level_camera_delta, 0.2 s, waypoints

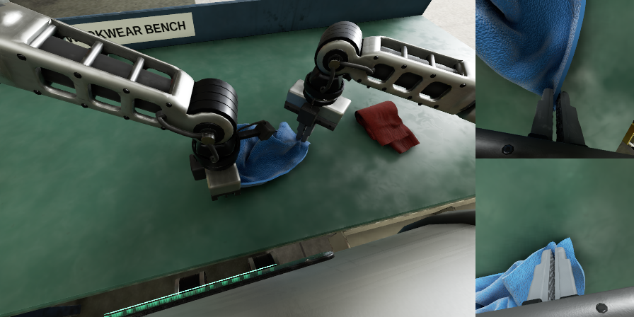R 156 389 317, 0 100 0, 81 0 -59, 3. L -31 389 181, 0 100 0, 24 0 -97, 6. Base. Head -14 57. Camera 641, 0 84 54, 100 0 0

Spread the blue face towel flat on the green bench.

R498485499500505500497 L495485503500500500499
